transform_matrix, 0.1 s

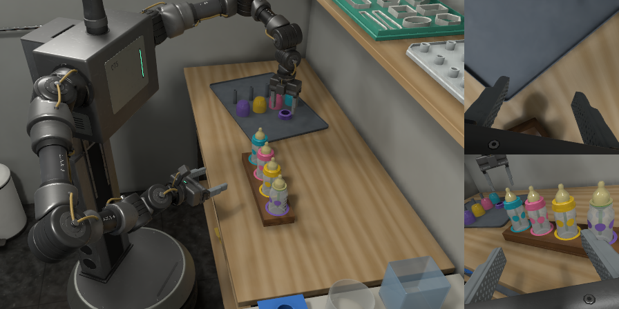R 439 -96 964, 44 87 -20, 89 -45 0, 88. L 523 416 939, 0 -1 -100, 98 -21 0, 74. Base. Camera 854 -1061 1855, -27 75 -61, 94 35 1
right matrix: 0.092 0.891 0.444 0.439 0.176 -0.453 0.874 -0.096 0.980 -0.002 -0.199 0.964; gripper: 0.088
left matrix: 0.205 0.979 0.001 0.523 0.979 -0.205 -0.006 0.416 -0.006 0.002 -1.000 0.939; gripper: 0.074
base: 0.000 0.000 0.000

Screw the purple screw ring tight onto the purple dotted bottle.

right matrix: 0.092 0.891 0.444 0.440 0.176 -0.453 0.874 -0.096 0.980 -0.002 -0.199 0.963
left matrix: -0.016 1.000 -0.003 0.514 1.000 0.016 0.002 0.473 0.002 -0.003 -1.000 0.925
